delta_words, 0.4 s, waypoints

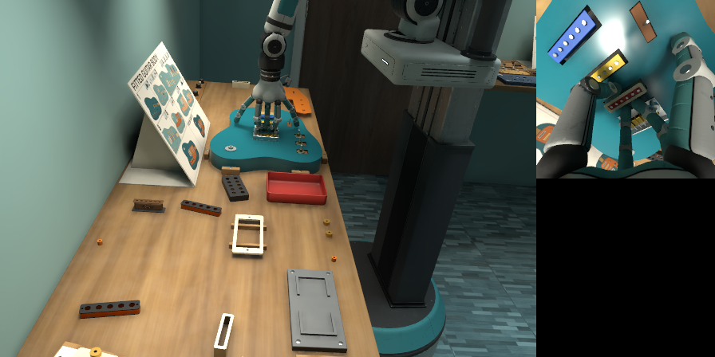R 35 541 1303, 1 100 0, -1 0 -100, 25, tips 0 -24 146, 94 -31 143, 11 15 145, -11 15 144, -94 -31 143. Base. Camera 600, 4 49 87, 100 -7 0

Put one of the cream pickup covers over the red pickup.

R up 14 near 4 tipaway 1 open 20t500499500i518494488m509511503r492510503l483494487 B500500500
